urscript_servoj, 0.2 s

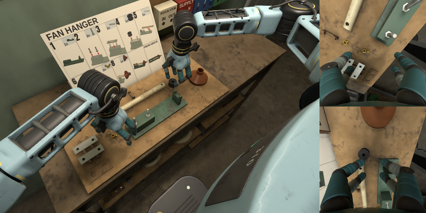R joints 78 49 -88 103 81 -85 -124, 467 -197 99, -1 0 -100, -100 3 1, 32, tips 19 -24 131, 19 24 131, -19 24 131, -19 -24 131. L joints 79 40 -91 111 -101 85 -80, 419 110 97, 0 -1 -100, -88 -47 0, 93, tips 19 55 131, 19 -54 131, -19 -55 131, -19 54 131. Torso joints 754. Base. Camera 161 178 625, 39 -38 -84, -65 -76 5
servoj([1.3692, 0.8598, -1.5425, 1.7996, 1.4208, -1.4833, -2.1709]) # right
rq_move(183) # right
set_thumb([0.019, -0.024, 0.131]) # right
set_index([0.019, 0.024, 0.131]) # right
set_middle([-0.019, 0.024, 0.131]) # right
set_ring([-0.019, -0.024, 0.131]) # right
servoj([1.3794, 0.6983, -1.5936, 1.9389, -1.7619, 1.4797, -1.3986]) # left
rq_move(43) # left
set_thumb([0.019, 0.055, 0.131]) # left
set_index([0.019, -0.054, 0.131]) # left
set_middle([-0.019, -0.055, 0.131]) # left
set_ring([-0.019, 0.054, 0.131]) # left
set_torso([0.754])
set_base([0.000, 0.000, 0.0000])

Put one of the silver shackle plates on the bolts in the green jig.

servoj([1.3298, 0.8327, -1.5772, 1.6651, 1.3843, -1.4014, -2.2661]) # right
set_thumb([0.019, -0.023, 0.131]) # right
servoj([1.3216, 0.8607, -1.5864, 1.9755, -1.8040, 1.4490, -0.9548]) # left
rq_move(37) # left
set_thumb([0.019, 0.056, 0.131]) # left
set_index([0.019, -0.055, 0.131]) # left
set_middle([-0.019, -0.056, 0.131]) # left
set_ring([-0.019, 0.056, 0.131]) # left
set_base([0.000, 0.000, 0.0002])
